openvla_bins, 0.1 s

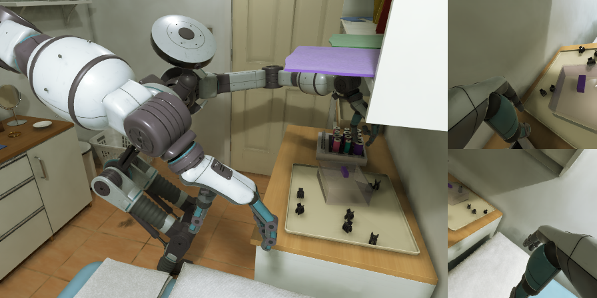R 12 159 592, 0 89 45, 98 9 -18, 119, tips 21 -14 152, 30 130 154, 6 130 155. L 582 -37 1285, 0 89 45, -72 -31 62, 17, tips 21 -32 153, 23 -84 155, 8 -55 93. Base. Camera 701, 0 -89 -45

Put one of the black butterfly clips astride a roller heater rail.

128 128 128 128 128 128 255 128 128 128 128 128 128 128 128 128 132 137 112 128 119 124 36 128 128 128 128 128 128 128 128 128 128 128 128
